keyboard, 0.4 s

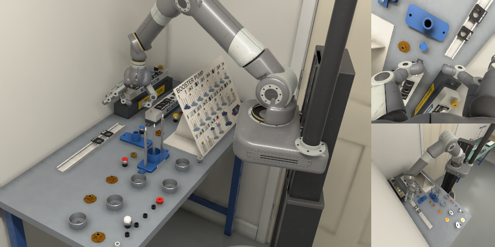R -156 921 1609, -5 100 -6, -100 -5 8, 35, tips 0 -31 158, 30 125 157, 0 28 160, -30 125 157. Base. Camera 1903, 3 53 85, 100 -6 0

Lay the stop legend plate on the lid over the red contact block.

> a58 f40 s32 k1 q34 x1
